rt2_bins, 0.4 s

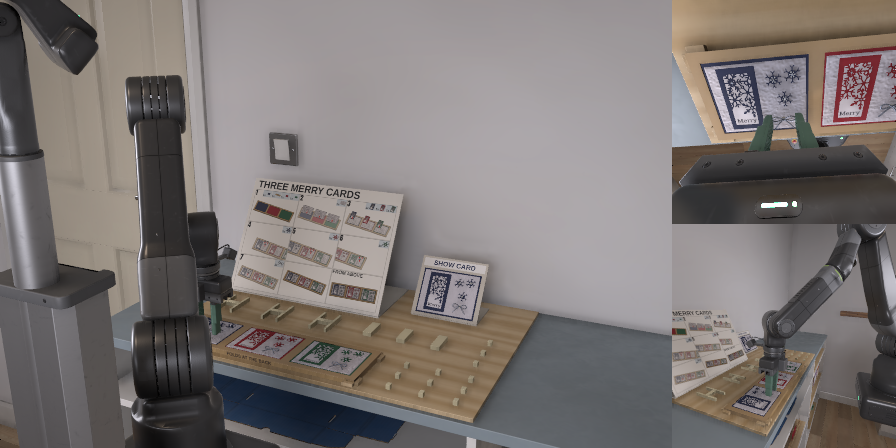R 465 244 45, 0 0 -100, 1 -100 0, 31. Base. Camera -761 -711 756, 85 44 -30, 46 -89 -2

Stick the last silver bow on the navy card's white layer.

0 129 127 122 128 128 128 187 128 128 128
